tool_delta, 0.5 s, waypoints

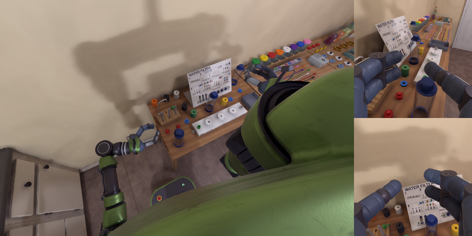R 303 371 436, -29 15 95, 96 4 29, 28, tips 0 -23 146, 12 22 147, -12 22 147. L -118 631 294, 70 11 71, 71 1 -70, 28, tips 0 23 145, 12 -22 147, -12 -22 147. Base. Camera 980, 0 86 50, 100 0 0

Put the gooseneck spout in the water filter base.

R371506520500500500501t500500500i500501500m500501500 L371501514500500500501t500500500i500500500m500500500 B500500500
